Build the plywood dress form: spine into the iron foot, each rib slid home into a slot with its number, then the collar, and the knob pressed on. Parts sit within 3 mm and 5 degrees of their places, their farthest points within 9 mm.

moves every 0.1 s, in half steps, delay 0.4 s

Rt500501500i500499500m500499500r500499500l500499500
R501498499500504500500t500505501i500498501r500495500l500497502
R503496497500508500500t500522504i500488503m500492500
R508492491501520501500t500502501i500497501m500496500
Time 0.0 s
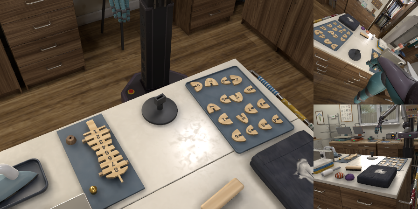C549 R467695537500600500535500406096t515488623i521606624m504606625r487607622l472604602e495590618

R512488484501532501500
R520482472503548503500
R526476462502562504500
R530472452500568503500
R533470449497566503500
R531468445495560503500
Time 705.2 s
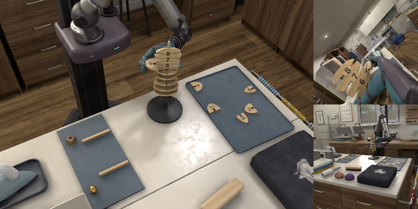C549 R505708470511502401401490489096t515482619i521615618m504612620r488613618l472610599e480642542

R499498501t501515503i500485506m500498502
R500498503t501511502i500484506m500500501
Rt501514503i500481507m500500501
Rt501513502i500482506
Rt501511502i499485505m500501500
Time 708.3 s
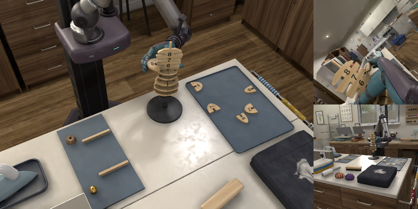C549 R506708471511502401401488489096t514478619i522611622m504609624r487609621l472606601e480642543

Rt502512504i499488504
hold
hold
Ri499489504
Rt502513504i499488504
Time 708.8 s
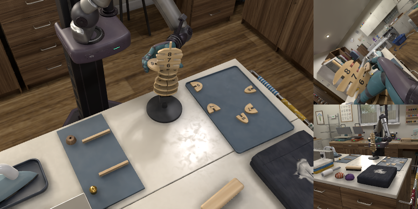C549 R506708471512502401401488488096t513482621i522613621m504606624r487603622l472602604e480642543

Rt502514505
Rt502515505i499486505m500499501
Rt502516505m500498501
Ri499485505
Rt502507502i499492503m500500501r500503500l500502499
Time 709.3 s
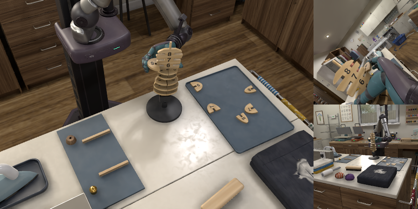C549 R506708471512502401401489488096t513482621i522612621m504606624r487603622l472602604e480642543

Rt502507503i499491504m500501500
Rt502509503i499489504l500502499
Rt502511504i499487505
Rt502513505i499487505
Rt503514505i499488504
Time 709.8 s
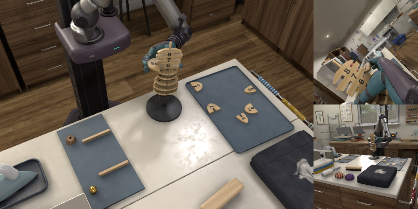C549 R506708471512502401401489488096t514482621i522612622m504605626r487605622l472603603e480642543

Rt503515505i498488504
Rt503515505i498487504
Rt502516505i499487504
Rt502516505i499487504
Rt502517505i499486504
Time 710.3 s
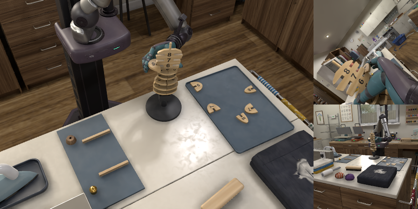C549 R506708471512502401401489488096t515483621i522609623m504606625r487606622l472604603e480642543

Rt502517505
Rt502517505i500487504
Rt502516504i500489503m500502499r500502499l500502499
R496500504t501504500i500503497m500513493r500512493l500512491
R494500516t506490493i499515489m500516489r501516490l499516486
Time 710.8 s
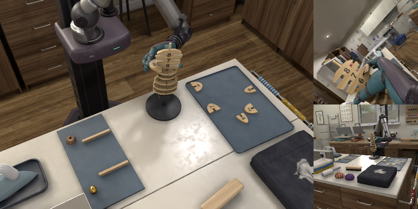C549 R506708471512502401401489488096t515486622i521606624m504606625r487606622l472604603e480642543

R493498523t501486491i499517487
R492498527t500487491i500514488m500509494r500509493
R492498533t497491494i501509495m500505497r500506496
R493498547t497494497l499504496
R492498557
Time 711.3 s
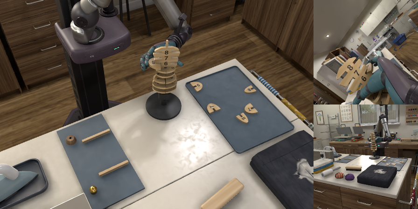C549 R506708472512502401401489488096t517483619i520609621m504617619r487616615l472614595e480642543

R491498561t499499500
R489498554
R491498543
R493498529
hold
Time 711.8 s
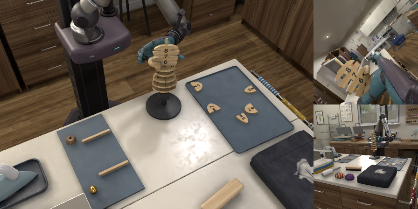C549 R505708480512502401401489488096t515468610i521625611m504626613r488626609l471621588e479641546

hold
hold
hold
R498498493t500505504i500492506m500492506r500491507l501492508
R499500483t500511508i500488509m500488509r500487509l501489510
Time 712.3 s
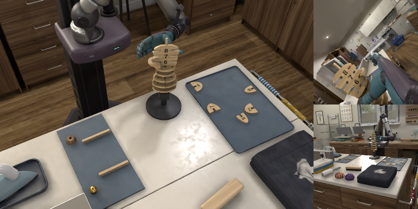C549 R504708487511502401401489488096t515468611i521625611m504626613r488626609l471621588e478640548

R501502472500502497500t500511507i500488508m500488508r500487509l501489509
R502502462t500508504i500495503m500494503r500494504l501495504
R503502455501504496500t500504502i500496503m500496502r500497502l500498502
R503502452501502496500t500503502
R502502459501502496500t501500500i500498501m500498501
R501502466t500507501i500492503m500494502r500495502l500496503
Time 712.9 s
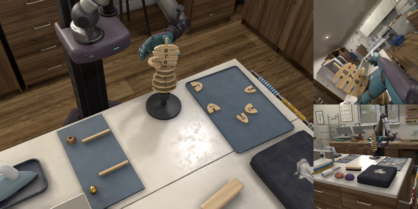C549 R505708485511502401401489488096t515477617i521615619m504615621r488615617l472611597e479640548

R499502480500502497500t500504503i500495503m500496503
hold
R499500499500498500500t500502502i500502499
R500498503499496501500t500506501i500496501m500499500r500495501l500496502
Rt500505502i500499501m500496500r500496500l500497502
